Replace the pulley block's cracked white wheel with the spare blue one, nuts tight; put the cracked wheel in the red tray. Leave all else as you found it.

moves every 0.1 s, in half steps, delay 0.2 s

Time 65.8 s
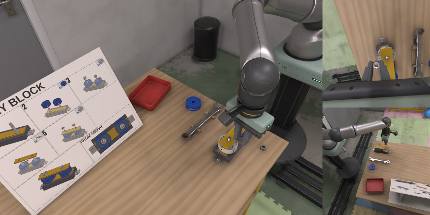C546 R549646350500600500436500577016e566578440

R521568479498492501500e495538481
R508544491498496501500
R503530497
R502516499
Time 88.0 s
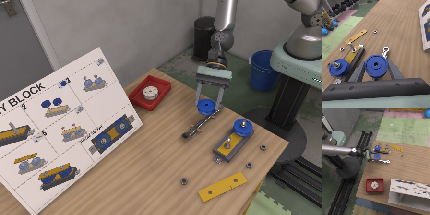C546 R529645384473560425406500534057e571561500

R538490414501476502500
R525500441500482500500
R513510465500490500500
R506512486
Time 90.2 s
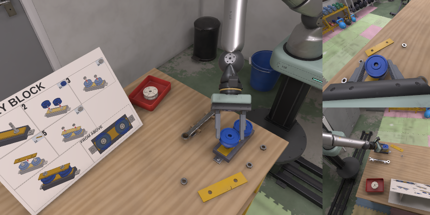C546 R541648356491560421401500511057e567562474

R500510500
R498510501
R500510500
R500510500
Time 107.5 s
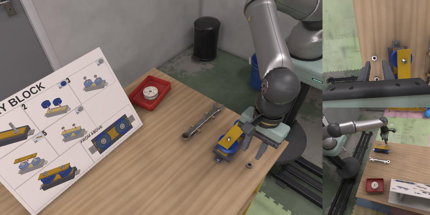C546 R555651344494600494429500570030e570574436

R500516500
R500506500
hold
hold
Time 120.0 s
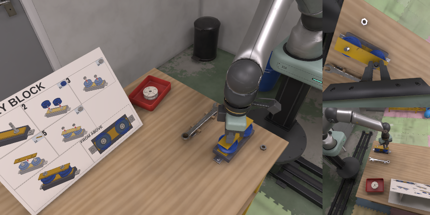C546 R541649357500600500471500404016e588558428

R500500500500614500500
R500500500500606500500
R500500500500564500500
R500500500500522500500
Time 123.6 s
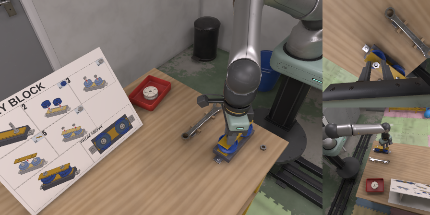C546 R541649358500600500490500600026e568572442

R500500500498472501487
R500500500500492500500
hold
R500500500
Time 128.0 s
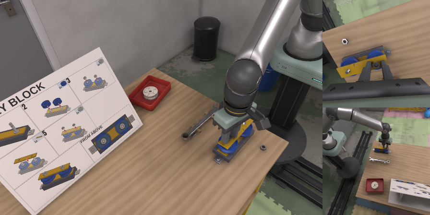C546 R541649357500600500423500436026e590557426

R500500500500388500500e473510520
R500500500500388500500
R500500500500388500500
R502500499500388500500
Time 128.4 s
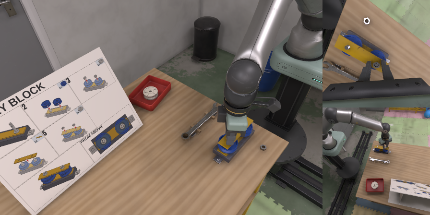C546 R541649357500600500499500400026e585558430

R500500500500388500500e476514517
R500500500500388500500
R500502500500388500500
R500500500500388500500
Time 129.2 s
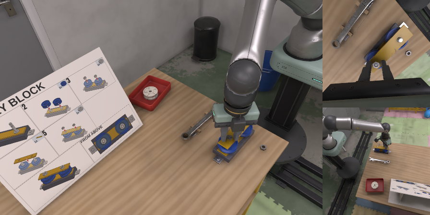C546 R541649357500600500599500515026e575564437

R498500501500388500500e477522515
R500500500500388500500
R500502500500388500500
R502500499500388500500
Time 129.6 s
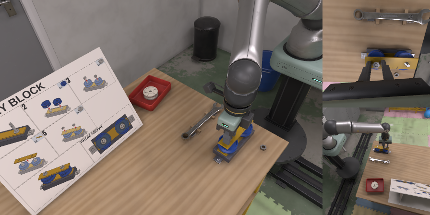C546 R541649358500600500552500585026e571568440

R500500500500388500500e482524511
R498500501500396500500
R500500500500432500500
R501500498500472500487
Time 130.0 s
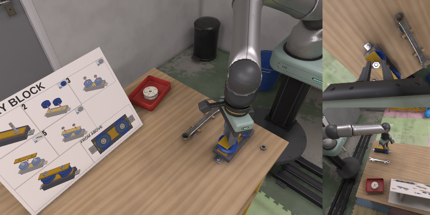C546 R541649357500600500469500595026e567573442

hold
hold
hold
R500500500500508500496
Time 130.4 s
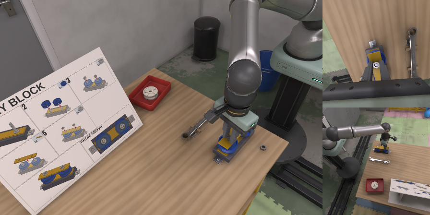C546 R541649357500600500441500580017e566575443

R500500500500548500500
R500502500500590500500e510486497
R500502500500610500500
R500502500500614500500
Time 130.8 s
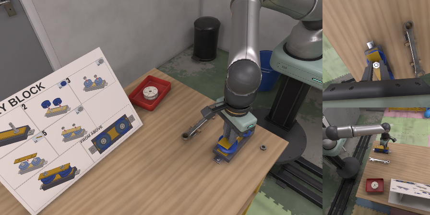C546 R541649357500600500463500593016e567574442

R500502500500612500500
R500502500500612500500e516482491
R500502500501614502500
R500502500500614500500
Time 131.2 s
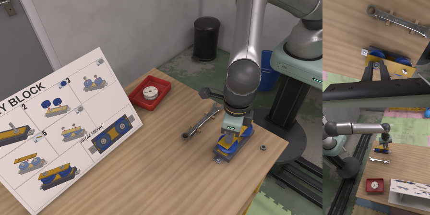C546 R541649357500600500547500588016e570569440

R500502500500612500500
R500502500502612499500e519486486
R500502500500614500500
R500502500500614500500
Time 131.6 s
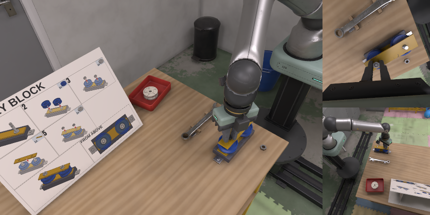C546 R541649357500600500598500521016e575565438

R500502500500612500500
R500502500500612500500e519490486
R500502500500614500500
R500500500500614500500
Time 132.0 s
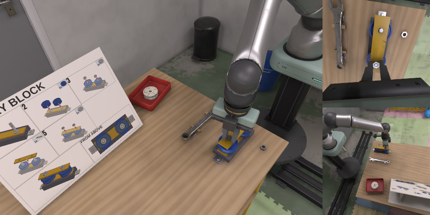C546 R541649357500600500579500438016e580561434

R500502500500612500500
R500502500500612500500
R500500500500612500500e518492484
R500500500500612500500
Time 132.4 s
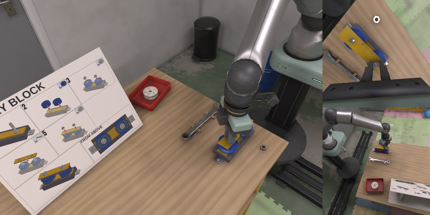C546 R541649357500600500503500400016e585559430

R500500500500614500500
R500500500500614500500
R500500500500612500500
R500500500500604500500
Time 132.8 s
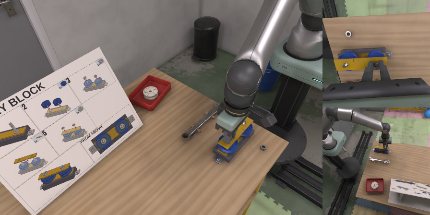C546 R541649357500600500425500434016e589557426

R500500500500564500500
R500500500500522500500
hold
hold
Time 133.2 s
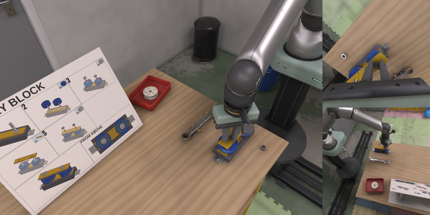C546 R541649357500600500401500489016e594556422

R500500500500500500510
hold
hold
hold
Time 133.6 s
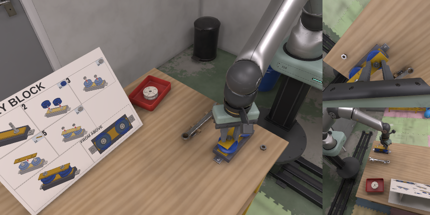C546 R541649357500600500401500489026e594556422

R500500500500474500500e488502510
R500502500500428500500
R499502502500398500500
R500500500500388500500
R500500500500386500500
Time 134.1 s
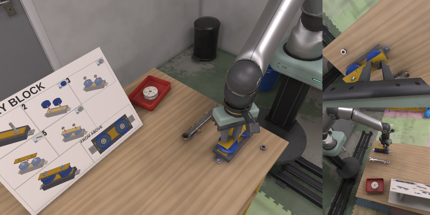C546 R541649357500600500407500464026e592557424

R500500500500388500500
R500500500500388500500e473510520
R500500500500388500500
R500500500500388500500
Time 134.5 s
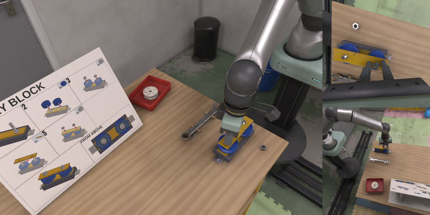C546 R541650358500600500467500406026e588558428

R502500499500388500500
R500500500500388500500
R500500500502388499500e474516518
R500500500502388499500
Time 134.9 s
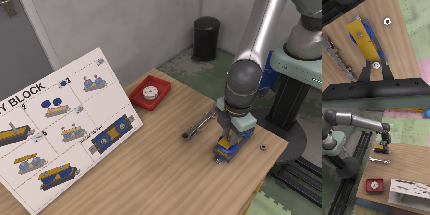C546 R541650357500600500550500414026e582560432

R498500501500388500500
R500500500500388500500
R500502500500386500500
R500500500500388500500e476520517
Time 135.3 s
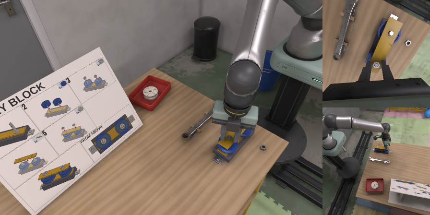C546 R541649358500600500598500482026e577563436

R500500500500388500500
R500500500500388500500
R500500500500388500500
R500500500500388500500e479524514
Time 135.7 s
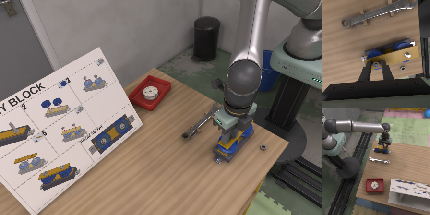C546 R541649357500600500577500564026e572567439

R500502500500388500500
R500500500500388500500
R500500500500388500500
R500500500500410500500
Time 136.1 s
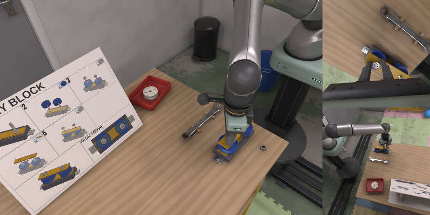C546 R541649358500600500501500600026e568572442

R500500500500454500500
R500500500500484500474
hold
hold
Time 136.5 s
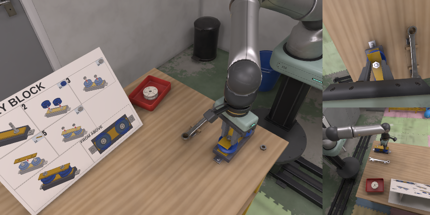C546 R541649358500600500442500581026e566575443

hold
R500500500500526500500e498502501
R500500500500570500500
R500500500500600500500
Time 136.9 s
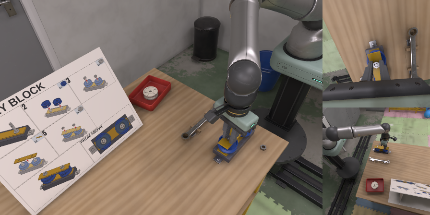C546 R541649357500600500440500580016e566575443

R500500500500608500500
R500500500500608500500
R500500500500608500500e514484492
R500500500500606500500
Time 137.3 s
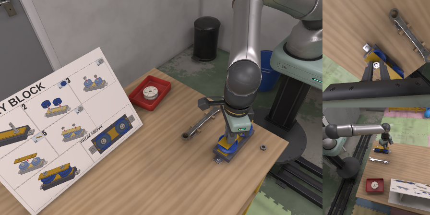C546 R541649357500600500503500600016e568571441

R500500500500608500500
R500500500500608500500
R500500500500608500500
R500500500500608500500e518486489
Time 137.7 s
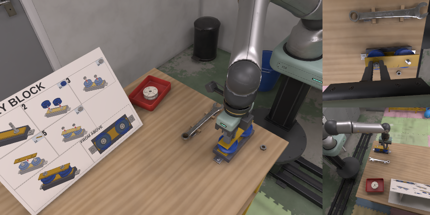C546 R541650357500600500576500565016e572567439

R500500500500608500500
R500500500500608500500
R500500500500608500500
R500500500500608500500e517488487
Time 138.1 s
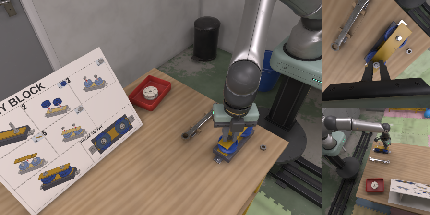C546 R541650357500600500599500487016e577564436

R500500500500606500500
R500500500500608500500
R500500500500608500500
R500500500500600500500
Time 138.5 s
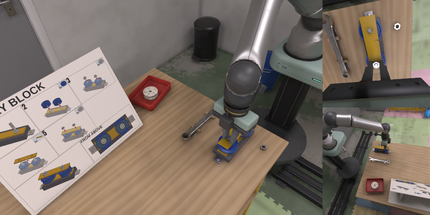C546 R541650357500600500558500418016e581560433

R500500500500588500500
R500500500500576500500
R500500500500566500500e509498493
R500500500500558500500
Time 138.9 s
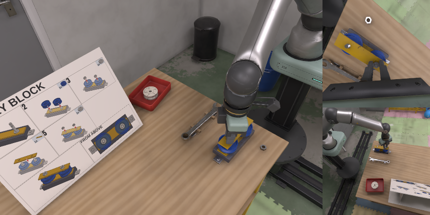C546 R541650357500600500486500401016e586558429

R500500500500550500500
R500500500500536500500
hold
hold
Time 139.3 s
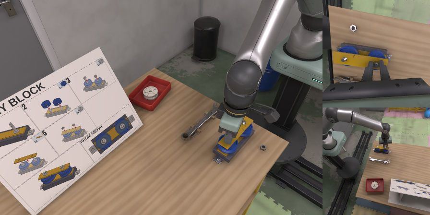C546 R541650357500600500447500415017e588558427

R500500500500506500513
hold
hold
R500500500
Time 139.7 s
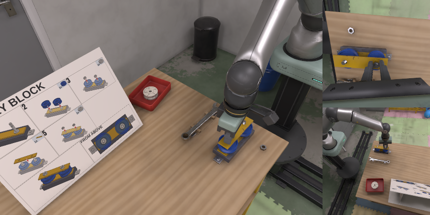C546 R541650357500600500442500418023e589558427

R500498500
R500486500
R500474500500498500500
R506472500500484500500
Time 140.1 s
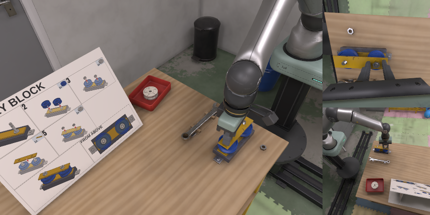C546 R541650357500600500440500420030e589558427

R513478501500464500500
R523484502500436500500
R534490503500414500500
R544498502500406500500
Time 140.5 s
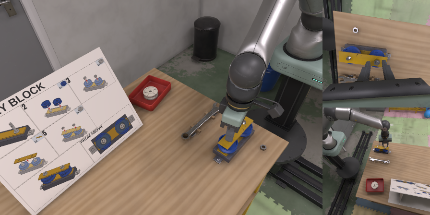C546 R542644357500600500452500412030e590555429

R550504500500404500500e496486522
R552510502500404500500e491490521
R552518502502404499500e492494517
R554526501502402499500e493500510
